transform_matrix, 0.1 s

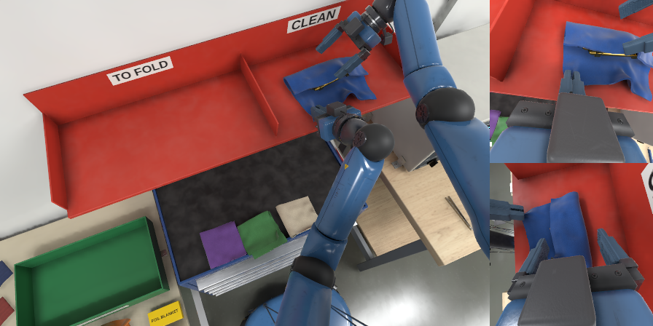R 726 -263 383, 0 70 -72, 100 -1 -1, 94. L 604 -163 354, 81 -1 -58, -1 -100 1, 4. Base. Camera 244 177 991, 42 -15 -90, -38 -93 -2
right matrix: 0.009 1.000 0.001 0.726 0.717 -0.007 0.697 -0.263 0.697 -0.006 -0.717 0.383; gripper: 0.094
left matrix: 0.581 -0.013 0.814 0.604 -0.003 -1.000 -0.014 -0.163 0.814 0.005 -0.581 0.354; gripper: 0.004
base: 0.000 0.000 0.000

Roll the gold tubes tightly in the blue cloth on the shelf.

right matrix: 0.004 1.000 0.006 0.725 0.719 -0.007 0.695 -0.261 0.695 0.001 -0.719 0.378
left matrix: 0.581 -0.013 0.814 0.604 -0.004 -1.000 -0.013 -0.163 0.814 0.005 -0.581 0.354
